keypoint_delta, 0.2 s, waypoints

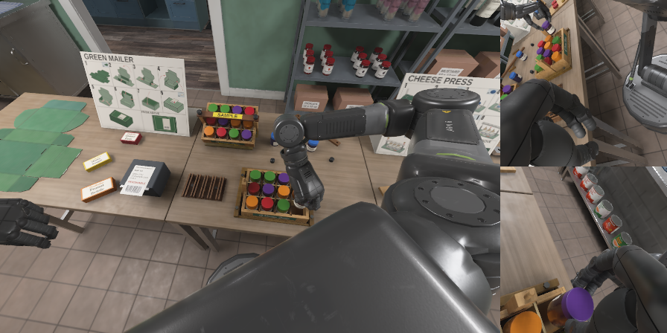R 161 513 238, 2 100 -1, 54 -2 -84, 34, tips 14 21 124, 25 70 126, 7 70 125, -10 42 56, -22 42 51. L -440 411 89, 0 100 0, -99 0 -13, 10, tips 15 -34 125, 24 -60 125, 6 -59 125, -10 -40 66, -21 -39 59. Base. Head -27 56. Camera 1459, 0 83 56, 100 0 0

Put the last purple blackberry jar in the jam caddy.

R500500495508501487493501511t502518496i498490497m500492498r501500501l501500500 L500500501505500501496500499t500499500i500500500m501500500r500500499l500500500 B500500500 E502497
